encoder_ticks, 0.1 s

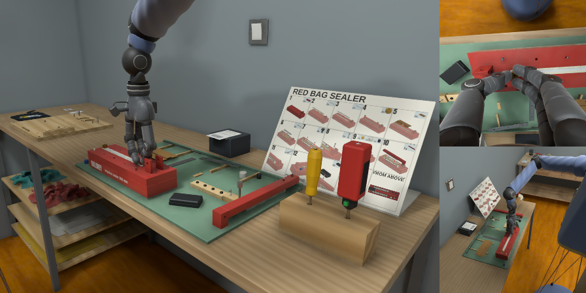R joints 77 29 -106 113 -73 -19 79, 578 -65 96, -2 0 -100, -7 100 0, 0, tips 0 -13 176, 15 9 177, -15 9 177. Torso joints 899. Camera 261 -917 406, 54 79 -30, 82 -57 0
2923,2373,839,3333,1212,1836,2950,0,0,-13,176,15,9,177,-15,9,177,899

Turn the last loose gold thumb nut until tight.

2906,2375,859,3335,1194,1823,3218,0,0,-10,175,15,9,177,-15,7,177,899
